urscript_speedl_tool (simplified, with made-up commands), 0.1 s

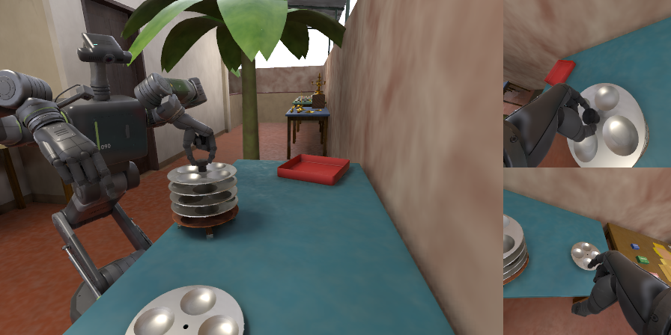R -320 189 511, 12 98 17, 81 0 -59, 56, tips 15 -2 124, 15 95 125, 6 44 74, -10 40 66, -22 39 59. L -148 203 739, 1 100 0, -91 1 -42, 19, tips 13 -23 124, 15 -68 125, 7 -45 63, -10 -43 56, -22 -41 51. Base. Camera 407, -1 30 96, 100 3 0

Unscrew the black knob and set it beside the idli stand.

right: speedl(in_tool([0.004, 0.000, -0.001, 0.00, 0.00, 0.00]), a=5)
right: rq_move(106)
right: set_thumb([0.000, 0.000, 0.000])
right: set_index([0.000, 0.000, 0.000])
right: set_middle([0.000, 0.000, 0.000])
right: set_ring([0.000, 0.000, 0.000])
right: set_little([0.000, 0.000, 0.000])
left: speedl(in_tool([0.000, 0.000, 0.000, 0.00, -0.02, 0.35]), a=5)
left: rq_move(201)
left: set_thumb([-0.001, 0.011, 0.001])
left: set_index([0.000, 0.000, 0.000])
left: set_middle([0.000, 0.000, 0.000])
left: set_ring([0.000, 0.000, 0.000])
left: set_little([0.000, 0.000, 0.000])
set_base([0.000, 0.000, 0.00])
